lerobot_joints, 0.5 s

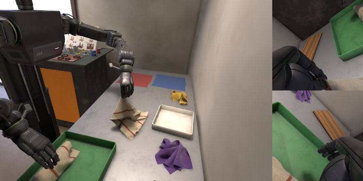R joints 84 95 -119 123 38 -36 55, 381 -392 942, -5 0 -100, 100 0 -5, 81, tips 13 -11 103, 17 89 104, 4 90 105, -11 90 102, -24 88 86. L joints 73 27 -87 88 84 -42 -13, 537 -29 1000, 3 -10 -99, -34 93 -10, 0, tips 13 -33 104, 19 -41 105, 2 -38 105, -11 -38 102, -24 -40 92. Torso joints 829. Base. Camera 755 -643 1383, -22 85 -48, 97 26 3
{"right_j1.pos": 83.8, "right_j2.pos": 95.0, "right_j3.pos": -118.8, "right_j4.pos": 123.2, "right_j5.pos": 37.8, "right_j6.pos": -35.8, "right_j7.pos": 55.0, "right_grip.pos": 100, "right_thumb_x.pos": 12.7, "right_thumb_y.pos": -10.9, "right_thumb_z.pos": 103.1, "right_index_x.pos": 17.5, "right_index_y.pos": 89.0, "right_index_z.pos": 104.3, "right_middle_x.pos": 3.7, "right_middle_y.pos": 89.9, "right_middle_z.pos": 104.9, "right_ring_x.pos": -10.7, "right_ring_y.pos": 90.1, "right_ring_z.pos": 102.4, "right_little_x.pos": -23.8, "right_little_y.pos": 87.8, "right_little_z.pos": 85.8, "left_j1.pos": 72.6, "left_j2.pos": 27.0, "left_j3.pos": -87.3, "left_j4.pos": 87.7, "left_j5.pos": 84.0, "left_j6.pos": -42.0, "left_j7.pos": -13.4, "left_grip.pos": 0, "left_thumb_x.pos": 13.0, "left_thumb_y.pos": -32.8, "left_thumb_z.pos": 104.0, "left_index_x.pos": 18.6, "left_index_y.pos": -41.5, "left_index_z.pos": 105.3, "left_middle_x.pos": 2.3, "left_middle_y.pos": -37.6, "left_middle_z.pos": 105.5, "left_ring_x.pos": -10.8, "left_ring_y.pos": -37.9, "left_ring_z.pos": 102.3, "left_little_x.pos": -23.5, "left_little_y.pos": -40.0, "left_little_z.pos": 91.6, "t1.pos": 828.6, "forward.pos": 0.0, "left.pos": 0.0, "turn_left.pos": 0.0}

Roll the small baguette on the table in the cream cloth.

{"right_j1.pos": 83.8, "right_j2.pos": 95.0, "right_j3.pos": -118.8, "right_j4.pos": 123.2, "right_j5.pos": 37.8, "right_j6.pos": -35.9, "right_j7.pos": 55.0, "right_grip.pos": 100, "right_thumb_x.pos": 12.8, "right_thumb_y.pos": -12.0, "right_thumb_z.pos": 102.7, "right_index_x.pos": 17.5, "right_index_y.pos": 90.0, "right_index_z.pos": 104.6, "right_middle_x.pos": 3.3, "right_middle_y.pos": 90.5, "right_middle_z.pos": 105.3, "right_ring_x.pos": -10.7, "right_ring_y.pos": 90.3, "right_ring_z.pos": 102.3, "right_little_x.pos": -23.9, "right_little_y.pos": 88.5, "right_little_z.pos": 85.1, "left_j1.pos": 70.3, "left_j2.pos": 17.4, "left_j3.pos": -87.1, "left_j4.pos": 75.4, "left_j5.pos": 84.4, "left_j6.pos": -40.6, "left_j7.pos": -17.3, "left_grip.pos": 0, "left_thumb_x.pos": 15.8, "left_thumb_y.pos": -54.7, "left_thumb_z.pos": 94.0, "left_index_x.pos": 15.8, "left_index_y.pos": -27.4, "left_index_z.pos": 98.8, "left_middle_x.pos": 4.5, "left_middle_y.pos": -31.0, "left_middle_z.pos": 102.0, "left_ring_x.pos": -10.8, "left_ring_y.pos": -38.6, "left_ring_z.pos": 102.3, "left_little_x.pos": -23.4, "left_little_y.pos": -40.7, "left_little_z.pos": 91.6, "t1.pos": 828.6, "forward.pos": 0.0, "left.pos": -0.1, "turn_left.pos": 0.0}
